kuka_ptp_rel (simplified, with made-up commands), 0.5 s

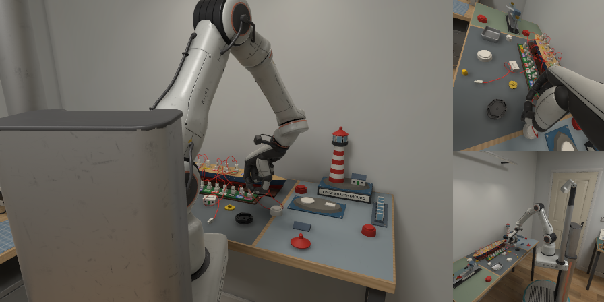R joints 34 25 111 -120 -57 97, 527 -169 70, -16 7 -98, 81 57 -9, 0, tips 24 53 154, 26 79 157, 10 64 89, -14 61 80, -31 59 72. Torso joints 554. Base. Camera -491 -192 534, 95 11 -29, 11 -99 -2

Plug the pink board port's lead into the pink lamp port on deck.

PTP_REL {A1 0.28, A2 7.72, A3 -2.34, A4 -0.49, A5 0.10, A6 -1.35}
GRIP(0.4)
SET_thumb({thumb_x 0.8, thumb_y 1.2, thumb_z -0.1})
SET_index({index_x 0.7, index_y -1.2, index_z -0.6})
